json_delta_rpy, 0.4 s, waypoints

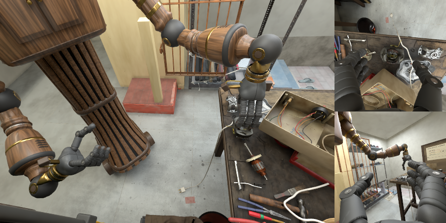R 385 -71 939, 10 92 39, 99 -7 -8, 80, tips 0 -50 145, 23 48 147, 0 48 146, -23 48 147. L 605 400 891, 9 -7 -99, -70 70 -11, 106, tips 0 62 145, 23 -61 147, 0 -61 147, -23 -61 147. Camera 746 -14 1370, -53 33 -78, 61 79 -8

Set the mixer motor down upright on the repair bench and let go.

{"right": {"position": {"x": 0.3, "y": 0.2, "z": 0.0}, "grip": 0.64, "thumb": {"thumb_x": 0.0, "thumb_y": -0.4, "thumb_z": 0.0}, "index": {"index_x": 0.0, "index_y": -0.1, "index_z": -0.1}, "middle": {"middle_x": 0.0, "middle_y": -0.1, "middle_z": -0.1}, "ring": {"ring_x": 0.0, "ring_y": -0.1, "ring_z": 0.1}}, "left": {"position": {"x": -1.1, "y": -2.2, "z": 9.2}, "rotation": {"roll": -0.1, "pitch": 0.2, "yaw": 0.0}, "thumb": {"thumb_x": 0.0, "thumb_y": 0.4, "thumb_z": 0.0}, "index": {"index_x": 0.0, "index_y": -0.4, "index_z": -0.1}, "middle": {"middle_x": 0.0, "middle_y": 0.3, "middle_z": 0.0}, "ring": {"ring_x": 0.0, "ring_y": -0.9, "ring_z": -0.1}}}
